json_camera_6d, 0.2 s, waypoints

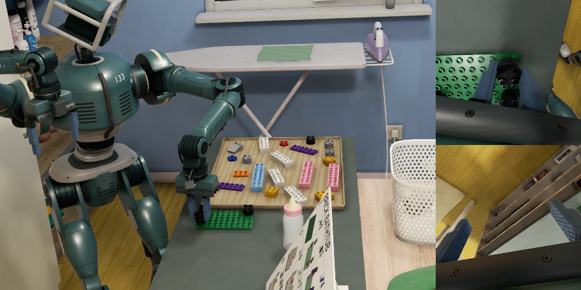R -405 -8 1647, 7 92 39, 62 -35 70, 110. L -50 195 1833, 8 91 40, -92 -9 37, 30. Base. Camera 945, -7 -91 -40
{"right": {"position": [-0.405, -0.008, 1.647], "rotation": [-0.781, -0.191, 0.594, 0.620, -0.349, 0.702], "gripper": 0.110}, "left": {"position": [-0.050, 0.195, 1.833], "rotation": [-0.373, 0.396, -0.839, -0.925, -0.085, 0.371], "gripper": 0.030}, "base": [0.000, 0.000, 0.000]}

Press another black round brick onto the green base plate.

{"right": {"position": [-0.405, -0.008, 1.647], "rotation": [-0.778, -0.192, 0.598, 0.624, -0.348, 0.700], "gripper": 0.110}, "left": {"position": [-0.048, 0.202, 1.836], "rotation": [-0.380, 0.391, -0.838, -0.922, -0.086, 0.378], "gripper": 0.018}, "base": [0.000, 0.000, 0.000]}
